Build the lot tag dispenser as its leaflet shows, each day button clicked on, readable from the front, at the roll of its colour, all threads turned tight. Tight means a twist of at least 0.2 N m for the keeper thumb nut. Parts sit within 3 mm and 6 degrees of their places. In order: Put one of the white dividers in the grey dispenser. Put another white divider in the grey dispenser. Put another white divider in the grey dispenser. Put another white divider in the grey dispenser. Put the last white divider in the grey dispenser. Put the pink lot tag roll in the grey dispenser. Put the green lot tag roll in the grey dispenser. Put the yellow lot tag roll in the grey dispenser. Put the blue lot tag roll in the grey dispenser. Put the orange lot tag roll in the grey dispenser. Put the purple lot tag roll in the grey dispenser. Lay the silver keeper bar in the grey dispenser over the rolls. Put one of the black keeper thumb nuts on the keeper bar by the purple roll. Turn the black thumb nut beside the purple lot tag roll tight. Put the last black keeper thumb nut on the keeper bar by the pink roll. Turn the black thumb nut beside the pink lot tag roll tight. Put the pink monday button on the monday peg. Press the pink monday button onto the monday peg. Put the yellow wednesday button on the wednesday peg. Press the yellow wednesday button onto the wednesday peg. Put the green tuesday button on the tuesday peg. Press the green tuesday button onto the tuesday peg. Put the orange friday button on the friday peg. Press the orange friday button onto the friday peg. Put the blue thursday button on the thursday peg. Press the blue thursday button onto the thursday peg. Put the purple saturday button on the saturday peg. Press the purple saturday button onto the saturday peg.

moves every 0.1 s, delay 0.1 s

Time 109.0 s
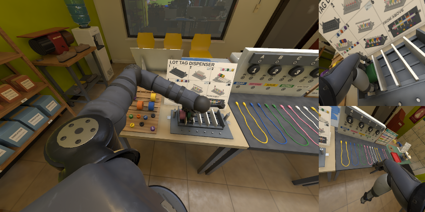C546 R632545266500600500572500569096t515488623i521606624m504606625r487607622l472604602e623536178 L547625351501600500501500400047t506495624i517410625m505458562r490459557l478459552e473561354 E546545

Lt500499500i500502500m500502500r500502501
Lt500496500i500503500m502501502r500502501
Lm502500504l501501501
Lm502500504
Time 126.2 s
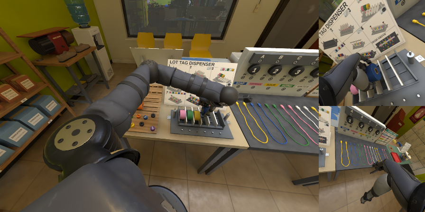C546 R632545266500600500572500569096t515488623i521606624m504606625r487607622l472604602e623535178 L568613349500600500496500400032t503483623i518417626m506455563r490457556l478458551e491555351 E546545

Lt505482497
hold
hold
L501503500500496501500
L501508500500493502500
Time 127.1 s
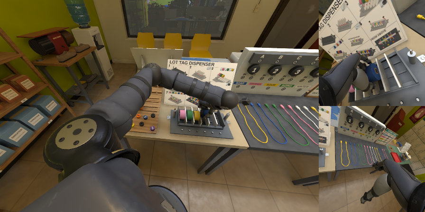C546 R632545266500600500572500569096t515488623i521606624m504606625r487607622l472604602e623535178 L568619349498600500502500400032t504483623i518417626m506455563r490457556l478458551e494558350 E546545

L500513500
L500511500
L500508500
L500506500
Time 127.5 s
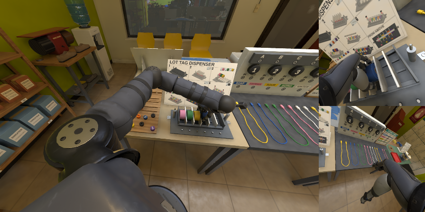C546 R632545266500600500572500569096t515488623i521606624m504606625r487607622l472604602e623535178 L568624349498600500502500400032t504483623i518417626m506455563r490457556l478458551e494561350 E546545

hold
hold
hold
Lt499514500i500492500m499503500r499502501l501501502
Lt499515499
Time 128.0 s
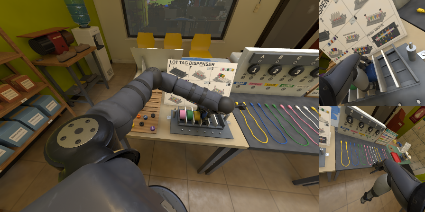C546 R632545266500600500572500569096t515488623i521606624m504606625r487607622l472604602e623535178 L568625349499600500502500400032t504483623i518417626m506455563r490457556l478458551e494562350 E546545

Li499492499
Lt499509499i500494499m500502501r500502501l501501501
Lt501501501i501498500l501502501
Lt502498501i502500500r500502501
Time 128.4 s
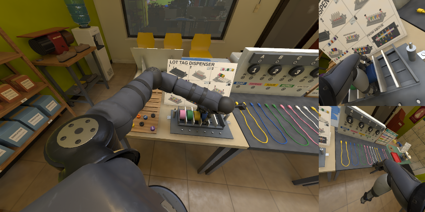C546 R632545266500600500572500569096t515488623i521606624m504606625r487607622l472604602e623535178 L568625349499600500502500400049t503498622i518409625m505458563r490459557l479459552e494562350 E546545

Lt503496501i502502500r500502501l501501501
Ll501501501
Li501500500
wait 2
L500487500e499491501
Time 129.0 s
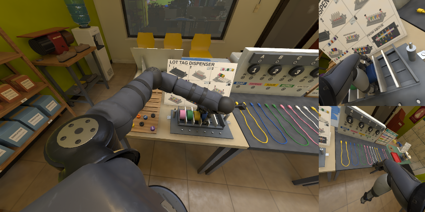C546 R632545266500600500572500569096t515488623i521606624m504606625r487607622l472604602e623535178 L568625349499600500502500400046t506495624i521409625m506459564r490462559l479462554e494562350 E546545

L498472500e498481502
L491459502
L482457504
L468466508
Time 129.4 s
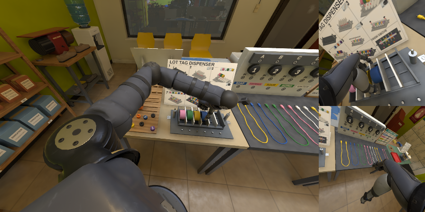C546 R632545266500600500572500569096t515488623i521606624m504606625r487607622l472604602e623535178 L567615349499600500502500400046t506495624i521409625m506459564r490462559l479462554e492555351 E546545

L456480511500501500500
L449491513
L447497513500501500500e443496505
L447499513
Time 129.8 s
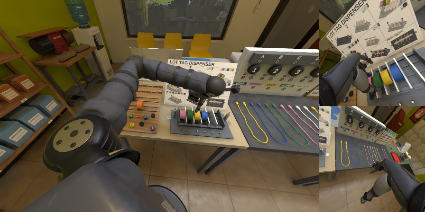C546 R632545266500600500572500569096t515488623i521606624m504606625r487607622l472604602e623535178 L550604354499600500501500400046t506495624i521409625m506459564r490462559l479462554e474551354 E546545

L448500512500501500500
L448501512
L447500513
L447500513500501501500
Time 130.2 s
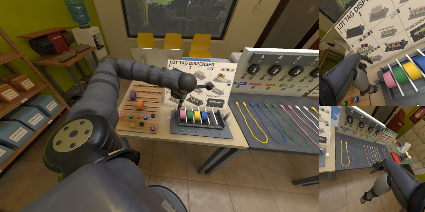C546 R632545266500600500572500569096t515488623i521606624m504606625r487607622l472604602e623536178 L527605359500600500500500400046t506495624i521409625m506459564r490462559l479462554e449552353 E546545

L447500513
L448500513500501500500
L448500512
L447500512500501500500
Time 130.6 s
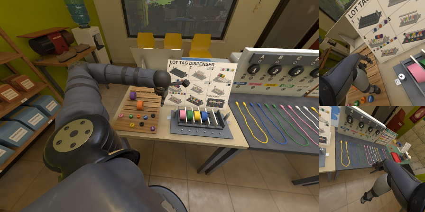C546 R632545266500600500572500569096t515488623i521606624m504606625r487607622l472604602e623536178 L505605365499600500498500400046t506495624i521409625m506459564r490462559l479462554e423554343 E546545

L447500513500501500500
L448501513500501500500e457506454
L450506512500501500500e464508455
L460520510
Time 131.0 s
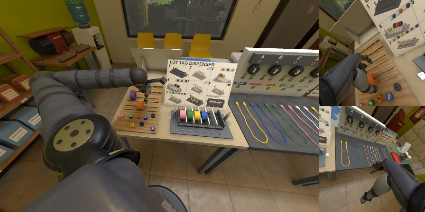C546 R632545266500600500572500569096t515488623i521606624m504606625r487607622l472604602e623536178 L482605370500600500497500400046t506495624i521409625m506459564r490462559l479462554e403555325 E546545

L473533507
L487538503
L496535501500500500500
L500527500
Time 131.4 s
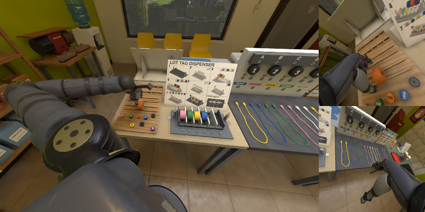C546 R632545266500600500572500569096t515488623i521606624m504606625r487607622l472604602e623536178 L470617373500600500496500400046t506495624i521409625m506459564r490462559l479462554e395556316 E546545

L500518500
L500509500
hold
hold
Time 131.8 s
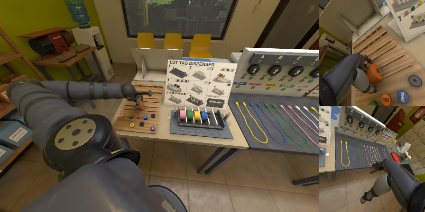C546 R632545266500600500572500569096t515488623i521606624m504606625r487607622l472604602e623536178 L469625373500600500496500400046t506495624i521409625m506459564r490462559l479462554e396556317 E546545

hold
hold
Lt503485500i501512500
Lt503483500
Li501512500
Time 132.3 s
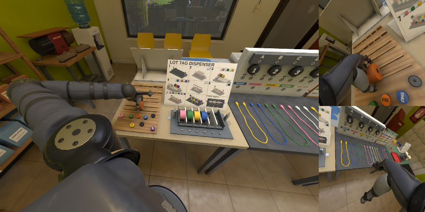C546 R632545266500600500572500569096t515488623i521606624m504606625r487607622l472604602e623536178 L470625373500600500496500400036t507488624i521415626m506459564r490462559l479462554e397556317 E546545

Lt502488500i499510500
Lt503484499
Li499510499m500501500
hold
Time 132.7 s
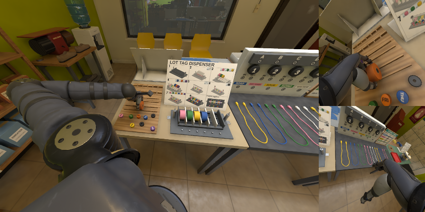C546 R632545266500600500572500569096t515488623i521606624m504606625r487607622l472604602e623536178 L470625373500600500496500400031t507484624i521418626m506459564r490462559l479462554e396556317 E546545

hold
Li499511499m500499500
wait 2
L500500500t508492499i494505499m501497510r500498506l500499505
L500497500t508484498i495512499m501497507r500497504l500499503
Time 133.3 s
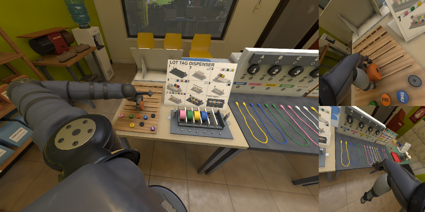C546 R632545266500600500572500569096t515488623i521606624m504606625r487607622l472604602e623536178 L470625373500600500496500400031t508484625i522417626m506459564r490462559l479462554e396556317 E546545

L500485500t507478496i497519498m501497502r500498501l500498500
L500472500t501479496i500521498m500500497r500500497l501499497e496504493
L502460499t499480496m500500497r500500497e496505494
L507454498t498480496m500500497r500500497l500499498e499503500
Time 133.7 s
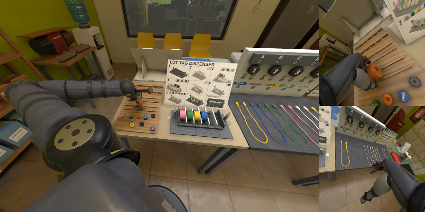C546 R632545266500600500572500569096t515488623i521606624m504606625r487607622l472604602e623536178 L470619373500600500496500400032t513483625i517416626m507456568r490460561l479460555e395556316 E546545

L520457496m500500497r500499497l500500498e509500515
L533465493
L544480490t502481496i502521497m500499498r500499498l500499498
L549492489
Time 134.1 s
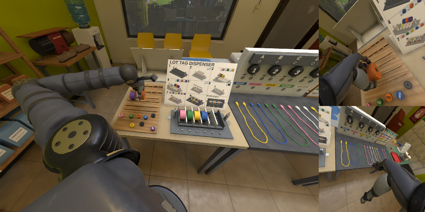C546 R632545266500600500572500569096t515488623i521606624m504606625r487607622l472604602e623536178 L477601372500600500496500400031t508482624i516416626m507457565r490459558l479460553e399556321 E546545

L551498488
L551499488t502480497i500520498m500499499r500499499l500499499
L551500488
L552500488
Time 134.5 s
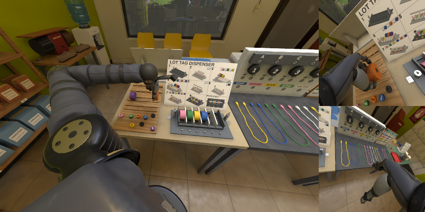C546 R632545266500600500572500569096t515488623i521606624m504606625r487607622l472604602e623536178 L499599366500600500496500400032t507483624i518417625m507455563r490459557l478458551e416554339 E546545

L552500488e554493528
L551500488e557491522
L551500488
L551499488
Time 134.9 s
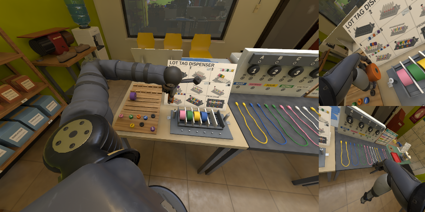C546 R632545266500600500572500569096t515488623i521606624m504606625r487607622l472604602e623536178 L521600361500600500496500400032t505483624i518417626m507455563r490458556l478458551e440551351 E546545

L551498488
L551499487
L551500487
L551500488e555497496
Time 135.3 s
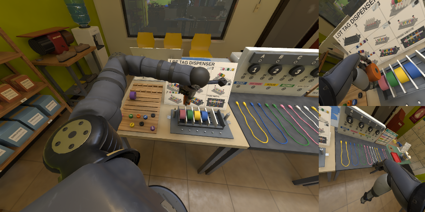C546 R632544266500600500572500569096t515488623i521606624m504606625r487607622l472604602e623535178 L543598356499600500496500400032t505483624i518417626m507455563r490458556l478458551e465549355 E546545

L551500488e552497493
L550501488e549499490
L547508489t503481496i501520497r499499500e545504488
L542515490e542506486
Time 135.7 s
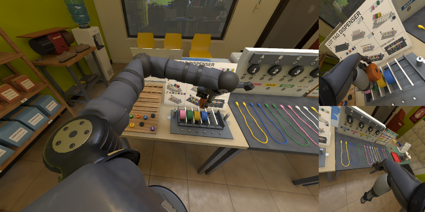C546 R632545266500600500572500569096t515488623i521606624m504606625r487607622l472604602e623536178 L565600351499600500496500400032t505483624i518417626m507455563r490458556l478458551e487549352 E546545

L529523493
L516527496
L506523499
L501517500
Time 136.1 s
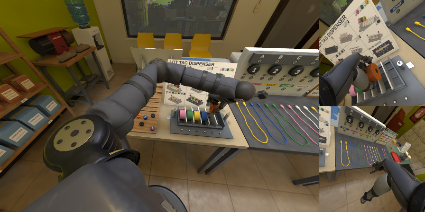C546 R632545266500600500572500569096t515488623i521606624m504606625r487607622l472604602e623535178 L578608348499600500496500400032t504483623i519418626m507455563r490457556l478458551e500553347 E546545

L499509501
L500502500
Lt506480497i499518498
hold
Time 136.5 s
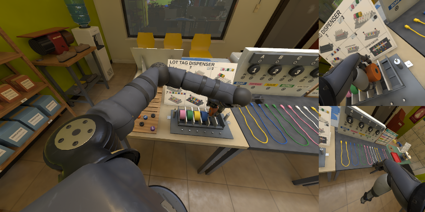C546 R632545266500600500572500569096t515488623i521606624m504606625r487607622l472604602e623535178 L579613348500600500496500400032t504483623i519418626m507455563r490457556l478458551e501556347 E546545

hold
L499504501500496501500
L499509501500493502500
L500514501
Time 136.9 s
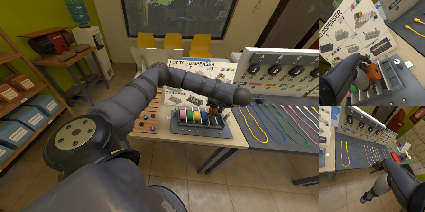C546 R632545266500600500572500569096t515488623i521606624m504606625r487607622l472604602e623536178 L579613348499600500498500400032t505483623i519417626m507455563r490457556l478458551e502556347 E546545

L500515500
L500514500
L499514500
L499513500
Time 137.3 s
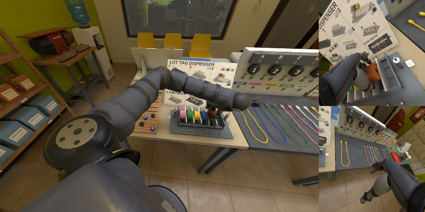C546 R632545266500600500572500569096t515488623i521606624m504606625r487607622l472604602e623535178 L578620348498600500502500400032t505483623i519417626m507455563r490457556l478458551e503560346 E546545

L500511500
L500508500
L500506500
L500503500
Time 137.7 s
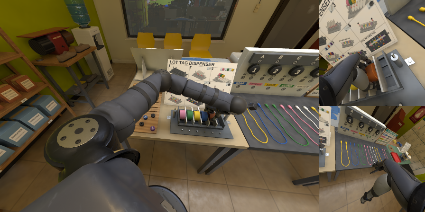C546 R632545266500600500572500569096t515488623i521606624m504606625r487607622l472604602e623535178 L578625348498600500502500400032t505483623i519417626m507455563r490457556l478458551e503562345 E546545

hold
hold
Lt499508500i500495500m499503500r500502501l501501501
Lt498515499i500492499
hold
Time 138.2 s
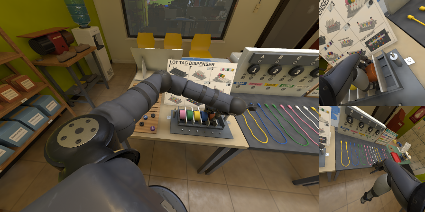C546 R632545266500600500572500569096t515488623i521606624m504606625r487607622l472604602e623536178 L578625348498600500502500400033t505484623i519417626m506455563r490458556l478458551e503563345 E546545

Lt498512499i499493500m499502501r500502501l501501501
Lt500503500i500499501m499502500l501501501
Lt500498501m499502500r500502501l501501501
Lm500502500r500502501l501501501
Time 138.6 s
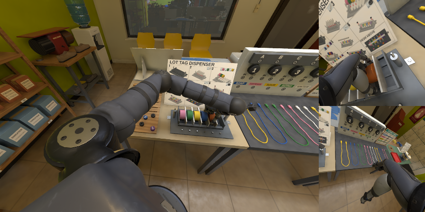C546 R632545266500600500572500569096t515488623i521606624m504606625r487607622l472604602e623536178 L578625348498600500502500400051t503499623i518408625m505459563r490460558l479460552e503563345 E546545

Lt500497500i500502500m501502501l501501501
Li500501500m502502501r500501500l501501501
Lm502500501l501501501
Lm501499501
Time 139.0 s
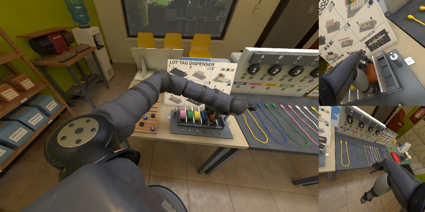C546 R632545266500600500572500569096t515488623i521606624m504606625r487607622l472604602e623536178 L578625348498600500502500400044t503495623i519410626m506461564r490462559l479461554e503563345 E546545

Lm500497501
Lm498497500
hold
L500498500m498499499e501495500
L500487500m498501499
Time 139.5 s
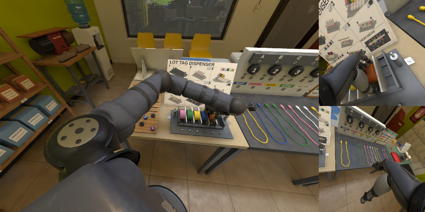C546 R632545266500600500572500569096t515488623i521606624m504606625r487607622l472604602e623535178 L578625348498600500502500400046t503495623i519410626m505458564r490462559l479462554e504563345 E546545

L499473500t501500501m500502499
L492461503t502500501i501499500m501502500
L484456507i502499500
L470465512t502499500e469480513
